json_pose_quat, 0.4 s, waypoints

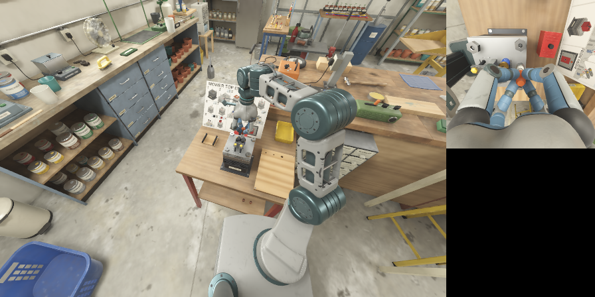R 541 160 221, 1 -3 -100, 59 -81 2, 14, tips 0 -16 156, 16 0 157, 0 17 157, -17 0 157. Base. Camera 13 175 746, 60 10 -80, 16 -99 0
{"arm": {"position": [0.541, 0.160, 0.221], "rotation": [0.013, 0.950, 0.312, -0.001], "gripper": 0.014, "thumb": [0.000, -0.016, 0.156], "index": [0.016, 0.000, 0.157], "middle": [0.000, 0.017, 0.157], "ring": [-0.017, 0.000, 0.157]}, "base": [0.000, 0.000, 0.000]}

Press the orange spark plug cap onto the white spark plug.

{"arm": {"position": [0.541, 0.160, 0.212], "gripper": 0.000, "thumb": [0.000, -0.010, 0.154], "index": [0.005, 0.000, 0.152], "middle": [-0.001, 0.005, 0.151], "ring": [-0.005, 0.000, 0.151]}}
